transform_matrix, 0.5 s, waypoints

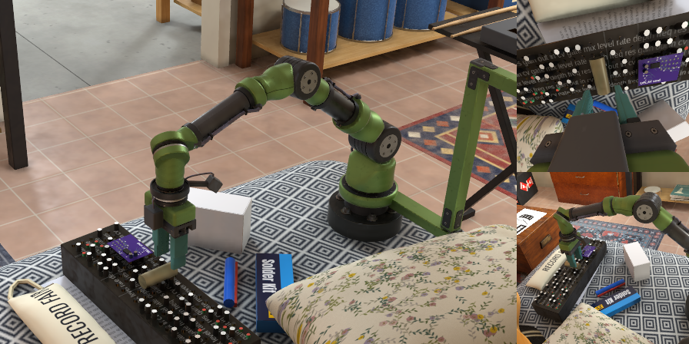R 546 32 698, 0 0 -100, 5 -100 0, 42. Camera 1250 1140 1624, -55 -67 -49, -79 61 5
matrix: 0.999 0.050 0.004 0.546 0.050 -0.999 -0.001 0.032 0.004 0.002 -1.000 0.698; gripper: 0.042

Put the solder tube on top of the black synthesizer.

matrix: 0.999 0.050 -0.002 0.524 0.050 -0.999 0.001 0.030 -0.001 -0.001 -1.000 0.761; gripper: 0.094
